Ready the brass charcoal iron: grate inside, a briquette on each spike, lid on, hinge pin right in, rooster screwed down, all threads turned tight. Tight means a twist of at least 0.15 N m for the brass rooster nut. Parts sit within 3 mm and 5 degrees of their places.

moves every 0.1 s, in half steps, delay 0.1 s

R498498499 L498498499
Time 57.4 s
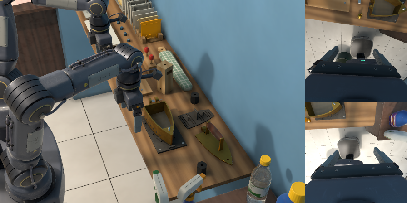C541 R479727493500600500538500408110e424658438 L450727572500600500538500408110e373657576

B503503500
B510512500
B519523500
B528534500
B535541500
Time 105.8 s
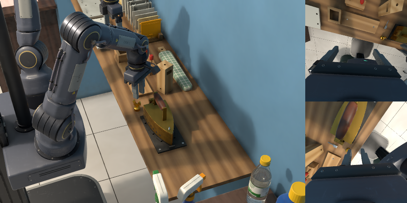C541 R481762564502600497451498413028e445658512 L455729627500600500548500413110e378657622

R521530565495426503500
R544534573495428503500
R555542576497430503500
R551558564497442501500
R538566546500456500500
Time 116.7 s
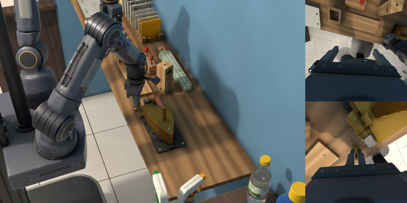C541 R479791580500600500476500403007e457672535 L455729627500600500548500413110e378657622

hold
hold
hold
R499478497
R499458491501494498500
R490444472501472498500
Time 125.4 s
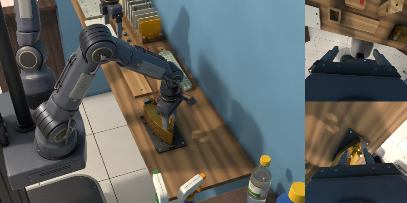C541 R511772532500600500458500409045e457664503 L455729627500600500548500413110e378657622

R498498499500394500500
R498498499500394500500
R498500499500418500460
R498500499500460500460
R498498499500490500460
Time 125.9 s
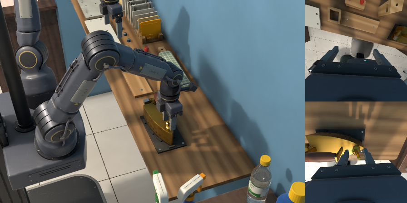C541 R511772532500600500546500411045e459665497 L455729627500600500548500413110e378657622

R498498499
hold
R498500499500500500470
hold
hold
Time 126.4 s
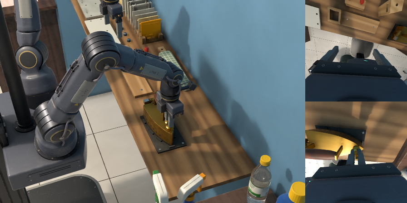C541 R511772532500600500551500414007e460665496 L455729627500600500548500413110e378657622

R498500499500524500500
R498500499500568500500
R498500499500598500500
R498500499500606500500
R498500499500608500500
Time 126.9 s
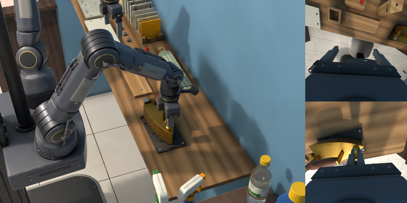C541 R511772532500600500511500401006e459664499 L455729627500600500548500413110e378657622

R498500499500610500500
R498500499500610500500
R498500499500610500500
R500500500500608500500
R500500500500608500500
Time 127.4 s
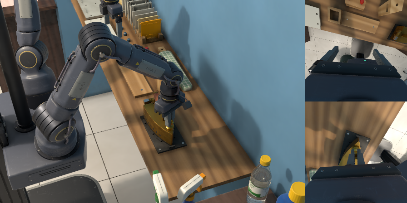C541 R511772532500600500422500437006e456663506 L455729627500600500548500413110e378657622

R500500500500610500500
R500500500500608500500
R500500500500608500500
R500500500500610500500
R500500500500608500500
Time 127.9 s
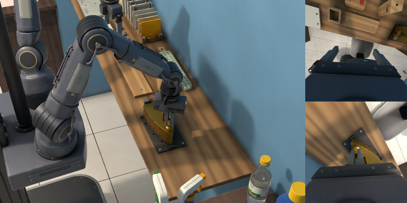C541 R511772532500600500405500532006e453663515 L455729627500600500548500413110e378657622

R498500499500608500500
R498500499500584500500
R498500499500544500500
hold
hold
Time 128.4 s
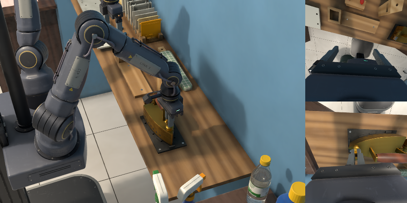C541 R511772532500600500455500589006e451663524 L455729627500600500548500413110e378657622

R498500499500500500539
hold
hold
hold
hold
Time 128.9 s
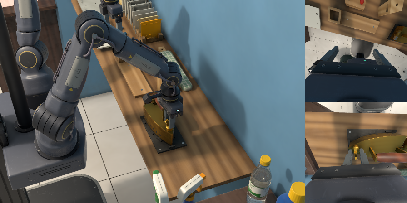C541 R511772532500600500456500590029e451663524 L455729627500600500548500413110e378657622

R499498497
R499498497500492500500
R498498499500450500500
R498498499500406500500
R498498499500384500500
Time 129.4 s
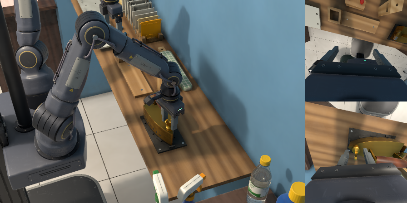C541 R511772532500600500435500576045e451663522 L455729627500600500548500413110e378657622

R498498499500380500500
R498500499500380500500
R498500499500382500500
R498498499500380500500
R498498499502380501500
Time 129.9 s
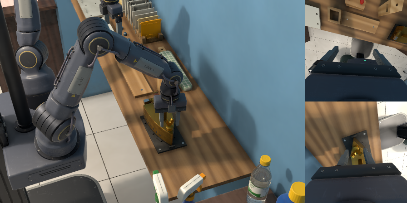C541 R511772533500600500403500477045e455663511 L455729627500600500548500413110e378657622

R498498499502380501500
R498498499500378500500
R498498499500380500500
R496500499500380500500
R499500497500382500500
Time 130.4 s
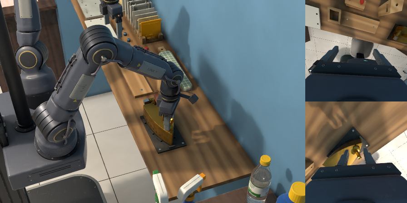C541 R511772532500600500478500402045e458664502 L455729627500600500548500413110e378657622

R499498497500380500500
R499498497500378500500
R498500499500382500500
R498500499500382500500
R498498499500378500500
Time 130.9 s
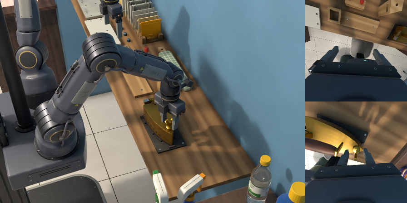C541 R511772532500600500577500436045e460666495 L455729627500600500548500413110e378657622

R498498499500380500500
R498500499500382500500
R498500499500380500500
R499498497500380500500
R498498499500376500500
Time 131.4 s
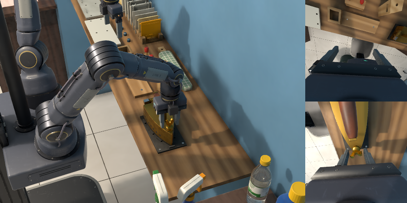C541 R511772532500600500591500541045e463668490 L455729627500600500548500413110e378657622

R500498500500378500500
R500500500502380501500
R498500499502390501460
R498498499500428500460
R497498501500474500460
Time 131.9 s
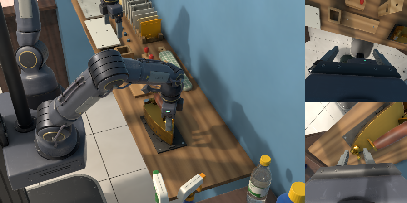C541 R511772532500600500510500599045e465671484 L455729627500600500548500413110e378657622

hold
hold
R498498499501500498469
hold
hold
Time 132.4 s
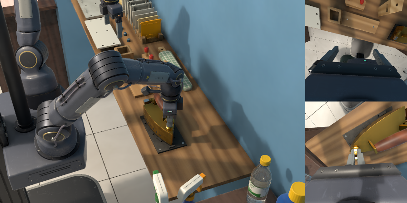C541 R511772532500600500505500600007e465672483 L455729627500600500548500413110e378657622

R498498499500508500500
R498498499500548500500
R498498499500590500500
R498498499500610500500
R498498499500614500500
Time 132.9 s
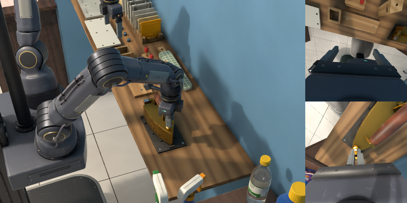C541 R511772532500600500547500588006e465671485 L455729627500600500548500413110e378657622

R498498499500614500500
R498498499500612500500
R498498499500614500500
R498498499500614500500
R498498499500614500500
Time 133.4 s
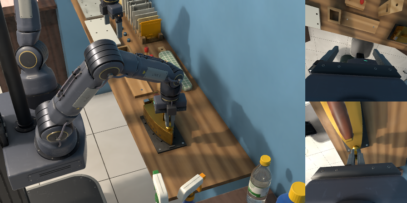C541 R511772532500600500600500504006e462668490 L455729627500600500548500413110e378657622

R498498499500614500500
R498498499500614500500
R498498499500612500500
R497498501500614500500
R497498501500616500500
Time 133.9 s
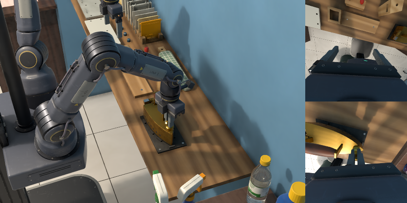C541 R511772532500600500554500416006e460665496 L455729627500600500548500413110e378657622

R497498501500616500500
R498498499500614500500
R498498499500614500500
R498498499500612500500
R500498500500616500500
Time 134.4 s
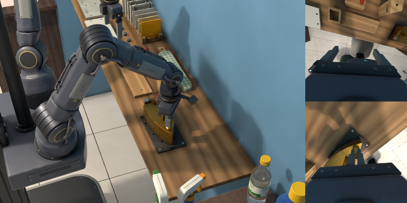C541 R511772532500600500453500412006e457664503 L455729627500600500548500413110e378657622

R500498500500614500500
R500498500500614500500
R500498500500614500500
R500498500500614500500
R500498500500612500500
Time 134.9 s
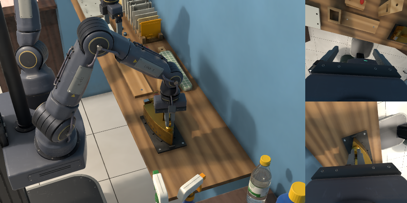C541 R511772532500600500400500497006e455663512 L455729627500600500548500413110e378657622

R498498499500614500500
R498498499500616500500
R498498499500614500500
R498500499500606500500e487510553
R498498499500568500500
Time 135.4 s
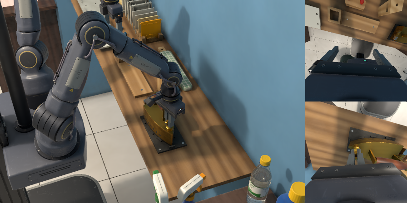C541 R511772532500600500446500584006e451663522 L455729627500600500548500413110e378657622

R498498499500526500500
hold
R498498499500500500500
hold
R498498499500500500539
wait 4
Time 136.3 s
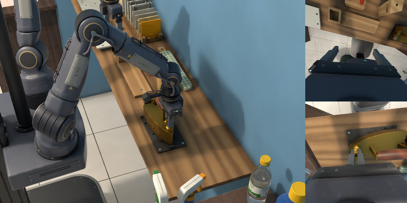C541 R511772532500600500465500594006e450664527 L455729627500600500548500413110e378657622

hold
hold
hold
R499500497500492500500
R499500497500450500500
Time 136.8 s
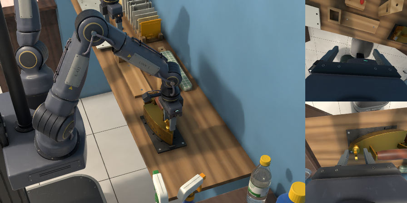C541 R511772532500600500465500594045e450664527 L455729627500600500548500413110e378657622

R498498499500406500500
R498498499500384500500
R498498499500378500500
R498500499500376500500
R498498499500378500500
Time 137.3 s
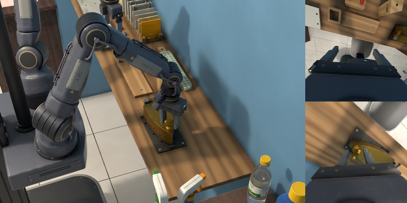C541 R511772532500600500409500541045e453663518 L455729627500600500548500413110e378657622

R498498499500378500500
R498498499502378501500
R496500499502378501500
R497500497500380500500
R498498499500380500500
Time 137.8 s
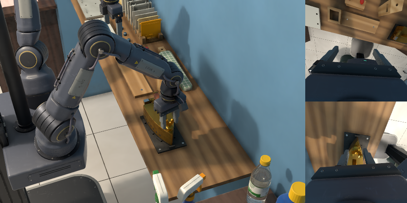C541 R511772532500600500424500435045e456663507 L455729627500600500548500413110e378657622

R498498499500378500500
R498498499500378500500
R499498497500378500500
R499498497500378500500
R498500499500378500500
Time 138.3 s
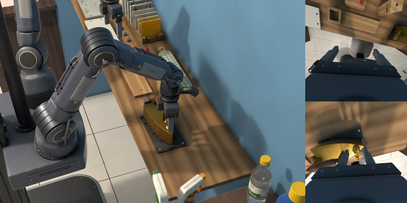C541 R511772532500600500524500403045e459665499 L455729627500600500548500413110e378657622

R498500499500378500500
R498498499500378500500
R499498497500380500500
R499500497500378500500
R498500499500378500500
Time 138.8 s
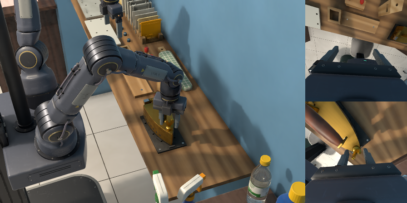C541 R511772532500600500598500480045e461667493 L455729627500600500548500413110e378657622

R498498499500380500500
R500498500500380500500
R500498500500378500500
R498500499500380500500
R497498501502386501460
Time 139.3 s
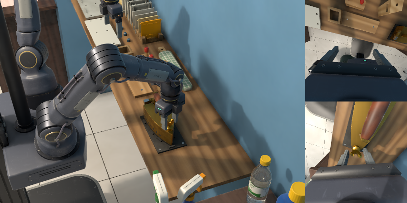C541 R511772532500600500561500579045e464670487 L455729627500600500548500413110e378657622

R498498499500428500460
R498498499500472500460
hold
R498500499
R498500499500502500466
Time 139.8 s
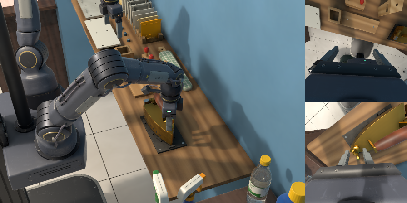C541 R511772532500600500510500599034e465671484 L455729627500600500548500413110e378657622

hold
hold
R498498499501508498500
R498498499500546500500
R498498499500586500500
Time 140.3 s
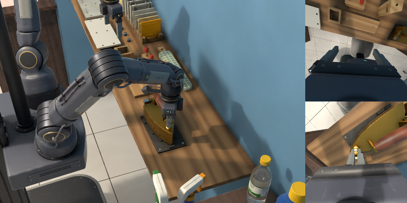C541 R511772532500600500513500599006e465671484 L455729627500600500548500413110e378657622

R498498499500606500500
R498498499500612500500
R498498499500614500500
R498498499500614500500
R498498499500614500500
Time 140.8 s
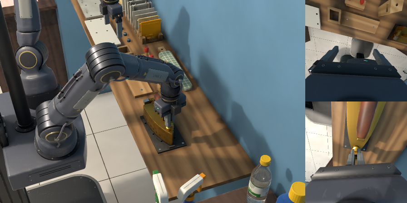C541 R511772532500600500586500551006e463669489 L455729627500600500548500413110e378657622

R498498499500612500500
R498498499500612500500
R498498499500614500500
R497498501500614500500
R497498501500610500500
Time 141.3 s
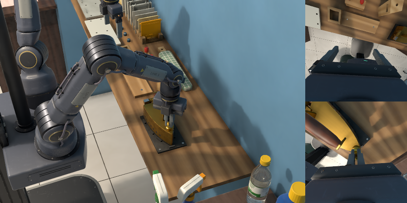C541 R511772532500600500587500450006e460666494 L455729627500600500548500413110e378657622

R497498501500610500500
R497498501500614500500
R497498501500612500500
R500498500500612500500
R500498500500612500500
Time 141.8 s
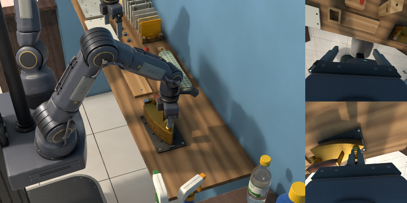C541 R511772532501600500503500400006e458664501 L455729627500600500548500413110e378657622

R500500500500612500500
R500498500500612500500
R500498500500614500500
R500498500500610500500
R500498500500606500500
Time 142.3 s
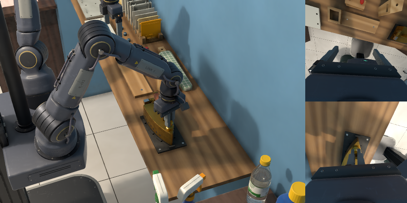C541 R511772532500600500416500446006e455663509 L455729627500600500548500413110e378657622

R500498500500566500500
R500498500500528500500
hold
hold
R500498500500502500524
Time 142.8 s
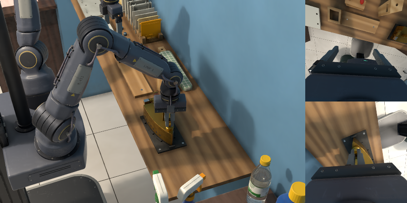C541 R511772532500600500400500492006e454663513 L455729627500600500548500413110e378657622

hold
hold
R496500499500502500500
R497500497
hold
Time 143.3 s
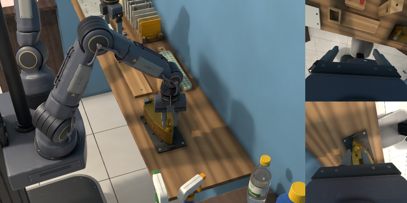C541 R511772533500600500400500493030e454663513 L455729627500600500548500413110e378657622

R499496497
R498484499
R498466499
R496440499
R492422498
